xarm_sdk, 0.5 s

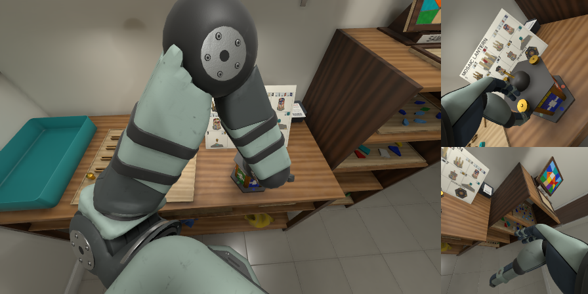R 403 -254 422, 1 0 -100, 100 0 1, 81, tips 13 -10 103, 18 89 104, 3 90 105, -11 90 102. L 417 107 180, 0 1 -100, -86 -51 0, 34, tips 13 -16 104, 20 -62 105, 5 -62 105, -8 -34 55. Base. Head 33 53. Camera 115 38 684, 51 33 -80, 55 -84 0
right.set_servo_cartesian([403.4, -254.3, 421.7, 179.6, 0.0, 89.9])
right.set_gripper_position(850)
right.move_thumb(12.5, -10.3, 103.3)
right.move_index(17.8, 89.0, 104.3)
right.move_middle(3.3, 89.6, 105.3)
right.move_ring(-10.6, 89.9, 102.2)
left.set_servo_cartesian([416.8, 106.8, 179.6, -180.0, 0.4, -59.6])
left.set_gripper_position(357)
left.move_thumb(12.7, -15.9, 104.4)
left.move_index(20.3, -62.5, 105.1)
left.move_middle(5.3, -62.3, 105.0)
left.move_ring(-8.4, -33.8, 55.3)
base.move(0.0, 0.0, 0.0)
head.move(33.1, 52.7)

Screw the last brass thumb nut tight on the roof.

right.set_servo_cartesian([404.0, -253.1, 421.7, 179.6, 0.1, 90.0])
left.set_servo_cartesian([416.9, 108.5, 176.9, -179.9, 0.5, -1.7])
left.move_thumb(12.4, -15.4, 104.5)
left.move_index(20.3, -62.0, 105.1)
left.move_middle(5.3, -61.9, 105.0)
left.move_ring(-8.5, -33.8, 55.4)
base.move(0.0, 0.1, 0.0)
